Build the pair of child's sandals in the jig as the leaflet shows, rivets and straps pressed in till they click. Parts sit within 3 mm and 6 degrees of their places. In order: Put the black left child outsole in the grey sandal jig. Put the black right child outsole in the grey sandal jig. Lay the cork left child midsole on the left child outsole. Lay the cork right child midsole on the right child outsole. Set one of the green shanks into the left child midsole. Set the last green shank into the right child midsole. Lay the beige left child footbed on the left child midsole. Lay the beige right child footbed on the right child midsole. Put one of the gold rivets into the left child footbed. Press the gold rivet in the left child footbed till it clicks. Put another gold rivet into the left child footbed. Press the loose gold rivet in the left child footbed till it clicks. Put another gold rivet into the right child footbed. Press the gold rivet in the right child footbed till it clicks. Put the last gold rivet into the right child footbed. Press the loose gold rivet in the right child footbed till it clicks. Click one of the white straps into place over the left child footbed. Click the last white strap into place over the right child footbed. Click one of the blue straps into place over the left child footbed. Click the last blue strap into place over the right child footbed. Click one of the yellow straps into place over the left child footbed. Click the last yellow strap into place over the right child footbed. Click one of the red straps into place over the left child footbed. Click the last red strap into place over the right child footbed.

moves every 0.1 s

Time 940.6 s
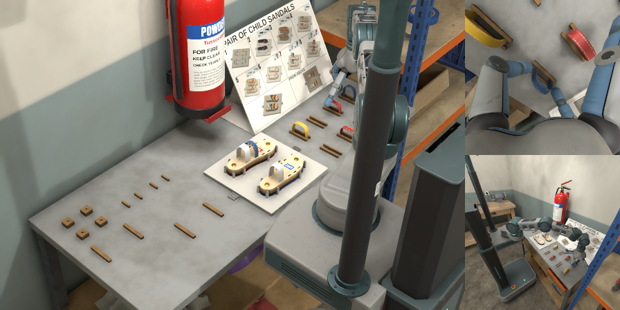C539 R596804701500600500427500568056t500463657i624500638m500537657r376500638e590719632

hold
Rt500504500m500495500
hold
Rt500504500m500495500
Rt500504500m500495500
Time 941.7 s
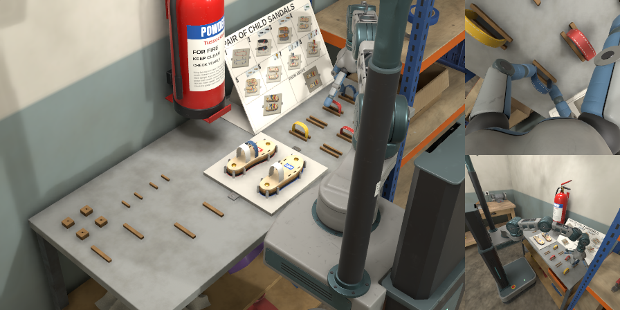C539 R596804701500600500427500568038t500471657i623500639m500528657r377500639e590719631

R500498500t500532480i493500506m500453465r507500506
R500490500i493500506m500452464r507500505
R499482498t500530483i493500505r507500505
R493479488i493500505r507500505
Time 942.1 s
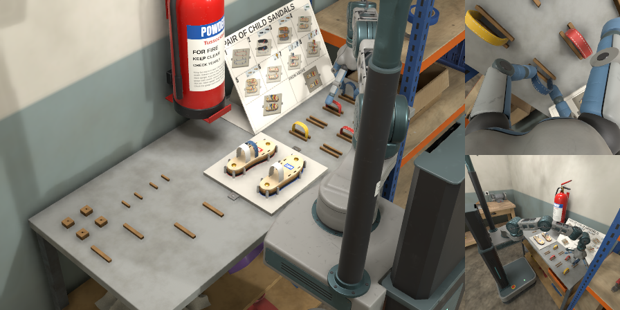C539 R595800701500600500427500568036t500473655i615500646m500528657r385500645e590717631

R486479477i493500505r507500505
R479481464i493500505r507500505
R474485456i493500505r507500504e498459466
R471487452i496500502r507500504e497464463
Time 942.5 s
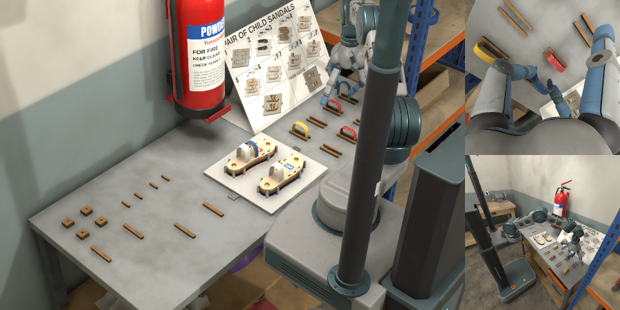C539 R589793690501600501427500568036t500473655i608500651m500528657r392500650e589700620

R471488451i500500499r507500504e496469464
R471489451i503500498m500452463r507500504
R471491451
R470492451i499500500
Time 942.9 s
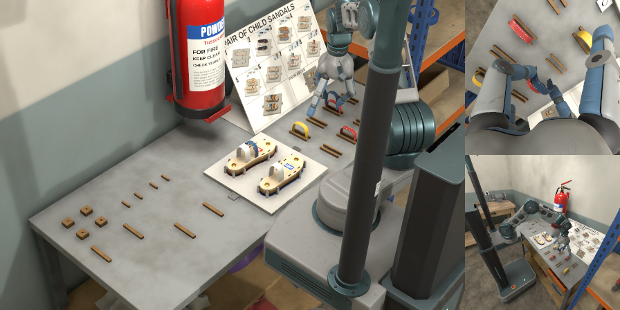C539 R575787666501600501427500568036t500473655i608500651m500528657r401500655e587687604

R470493451
R470494451
R470496451i496500502
R471497451i494500503e495488471
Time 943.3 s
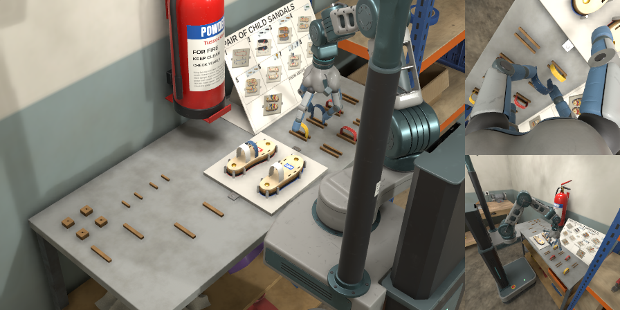C539 R562785645501600501427500568036t500473655i605500652m500528657r402500656e583678590

R471498451e496489471
R471500451i495500502m500451463e495491475
R470502452i496500502
R470503451
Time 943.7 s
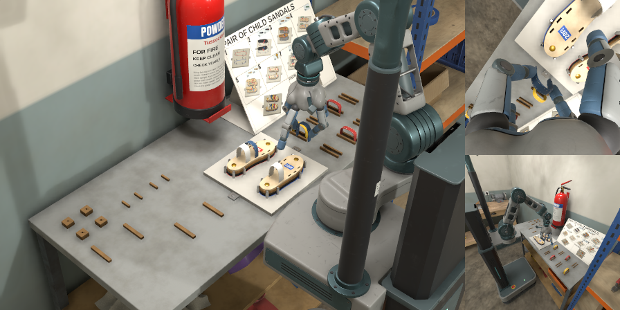C539 R551785627501600501427500568036t500473655i599500655m500528657r402500656e581673579

R471504451
R473506455499499501500
R477510462
R486515476
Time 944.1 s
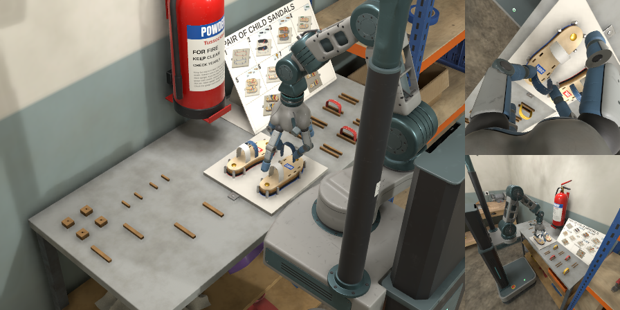C539 R537788605500600501427500568036t500473655i597500656m500528657r402500656e577671573

R494518490
R499513499
R500505501
hold
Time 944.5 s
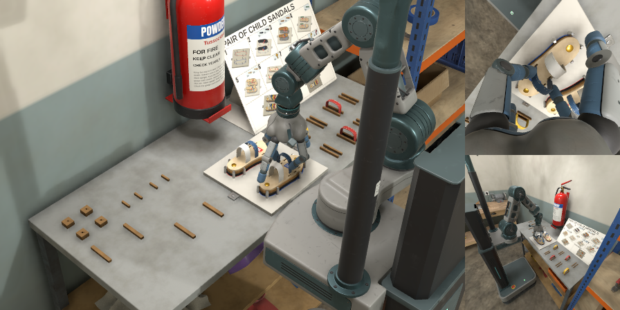C539 R536793603500600500427500568036t500473655i597500656m500528657r402500656e573673574

hold
R500504500501501501500t500529484m500451462
R500508500502501501500
R501509500
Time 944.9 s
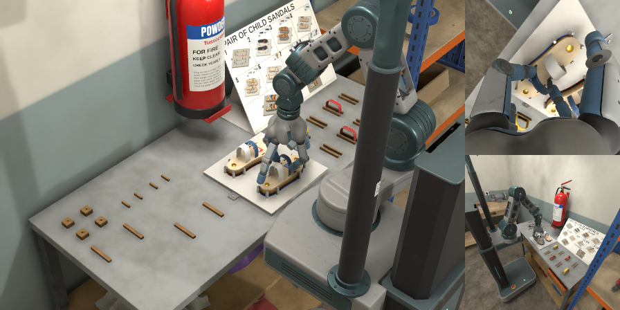C539 R536795603499600501427498568036t500473656i597500656m500528657r402500656e573673575

R500508500e498505499
R500505500e499504499
hold
hold
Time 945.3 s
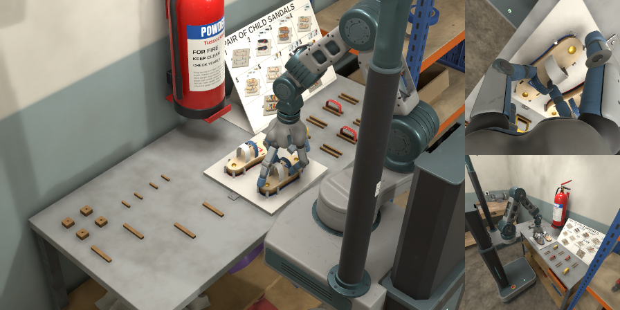C539 R536797603499600502427498568036t500473656i597500656m500528657r402500656e572675575

R500504500
R500508500
R500510501
R500511500
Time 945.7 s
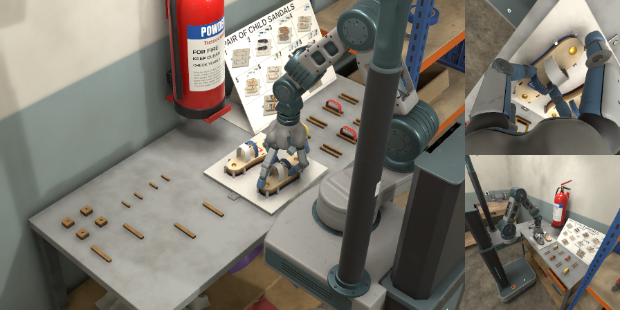C539 R536798603499600502427498568036t500472656i597500656m500527657r402500656e571675576

R500515500t500532482m500453466
R501517500
R501517500
R501515500
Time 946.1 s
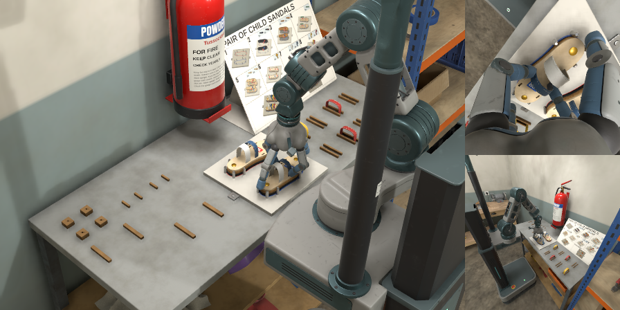C539 R536799603499600502427497568036t500472655i597500656m500527656r402500656e570676576

R501509500
R501503500
R501499500
R501496500
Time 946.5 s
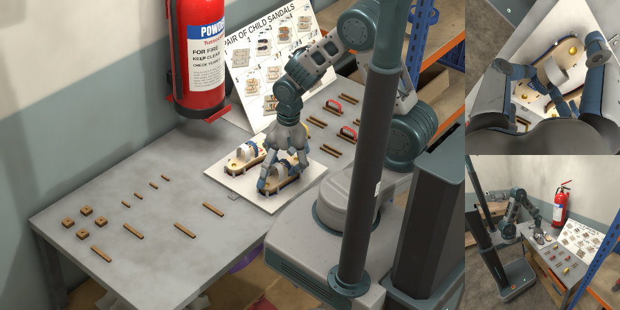C539 R536798603499600502427498568036t500473655i597500656m500527657r402500656e571675576

R500495500
R500497500
hold
hold
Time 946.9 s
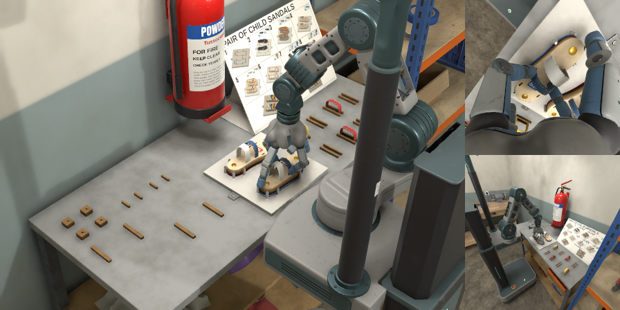C539 R536797603499600502427498568036t500473655i597500656m500528657r402500656e571675575

hold
R500501500500500501500
R500503501t500524488m500461476
Rt500508497m500485494
Rt500499500m500501500
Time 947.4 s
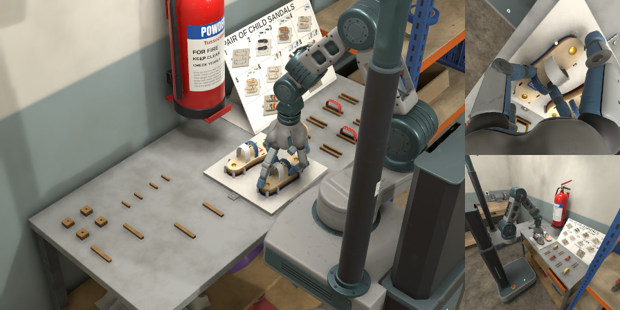C539 R536798603498600502427498568036t500473655i597500656m500528657r402500656e571675576

R500500500t500497500m500503500
Rt500497500m500504500
hold
hold
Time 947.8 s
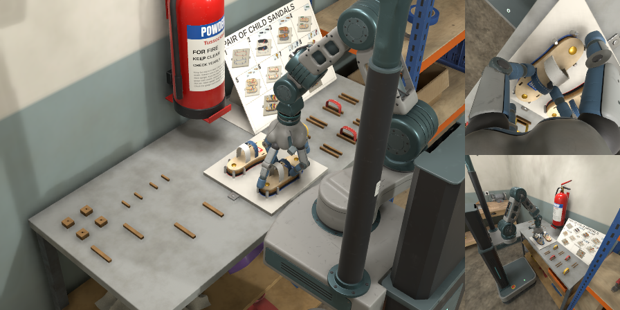C539 R536798603498600502427497568045t500469656i597500656m500532657r402500656e571675576

Ri510500495m500503500r490500495
R500499500t500493501i517500490m500507500r485500491
R500490501t500491501i520500487m500509500r482500488
R501482504t500492501i517500488m500507500
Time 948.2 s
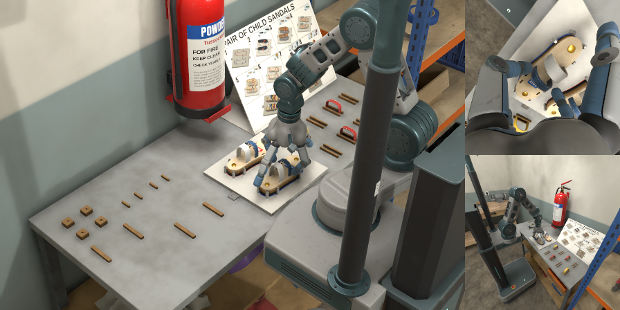C539 R536795603498600502427497568059t500462657i614500646m500539657r387500647e572674575

R505480515i511500491r488500491
R509483528499500500500t500498501i507500494r492500493
R512486542498500501500r494500495
R515489550i502500498
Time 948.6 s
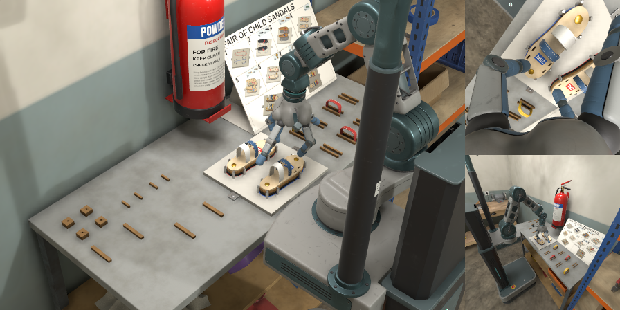C539 R540788617497600500427498568064t500459658i623500639m500541657r377500639e577673577

R517491554499500500500
R517493556498500500500r499500499e504512527
R516496556e502517531
R517500555499500501500
